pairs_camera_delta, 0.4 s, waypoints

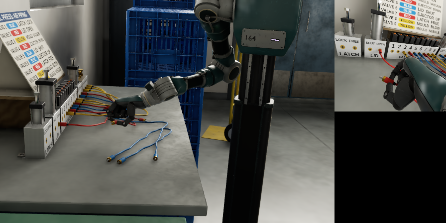R -188 48 1371, -45 89 -9, -86 -41 30, 1, tips 18 35 105, 18 57 108, 7 45 63, -10 43 56, -22 41 51. Base. Camera 492, 5 -96 -28

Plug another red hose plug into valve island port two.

position x=-14 y=-24 z=+53 rotation rx=+10.3 ry=+33.3 rz=+19.2 grip=-1 thumb thumb_x=+3 thumb_y=+26 thumb_z=-18 index index_x=+6 index_y=-25 index_z=-20 middle middle_x=+0 middle_y=+0 middle_z=+0 ring ring_x=+0 ring_y=+1 ring_z=-1 little little_x=+1 little_y=+0 little_z=+0 | base forward=+0 left=+0 turn_left=+0.0
